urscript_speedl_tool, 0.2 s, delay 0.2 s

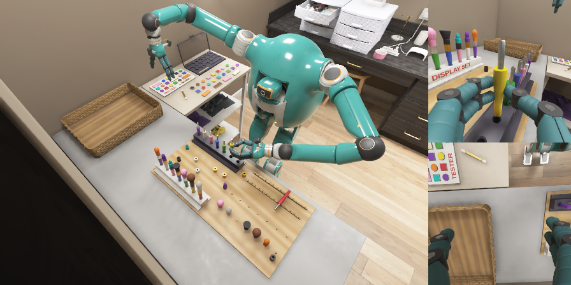R -277 642 1014, 0 100 0, 74 0 -67, 126, tips 0 -75 146, 12 74 147, -12 74 147. L 71 837 669, -95 18 25, 24 -6 97, 10, tips 0 13 145, 12 -15 146, -12 -13 146. Base. Camera 955, -2 76 64, 100 2 0

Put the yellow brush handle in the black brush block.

speedl(in_tool([0.000, 0.000, 0.000, 0.00, 0.00, 0.00]), a=5) # right
rq_move(0) # right
set_thumb([0.000, 0.000, 0.000]) # right
set_index([0.000, 0.000, 0.000]) # right
set_middle([0.000, 0.000, 0.000]) # right
speedl(in_tool([-0.001, 0.002, 0.000, 0.00, 0.00, 0.00]), a=5) # left
rq_move(255) # left
set_thumb([0.000, 0.000, 0.000]) # left
set_index([0.000, 0.000, 0.000]) # left
set_middle([0.000, 0.000, 0.000]) # left
set_base([0.000, 0.000, 0.00])
